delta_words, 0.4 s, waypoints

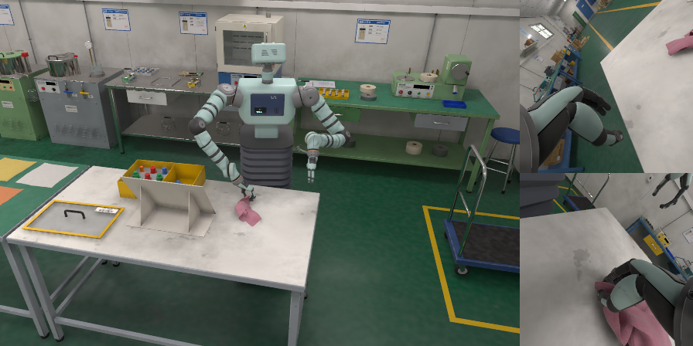R -58 1222 1821, 0 100 0, 97 0 -25, 4, tips 14 36 99, 17 50 103, 4 55 103. L 268 1060 1776, -1 100 0, 3 0 100, 40, tips 12 -13 104, 18 -66 105, 3 -66 105. Base. Camera 1232, 0 50 87, 100 -1 0

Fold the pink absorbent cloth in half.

R down 1 tipaway 0 open 34t498479505i500517503m500510502 L right 0 tipaway 1 open 1t500500500i500501500m500501500 B500500500
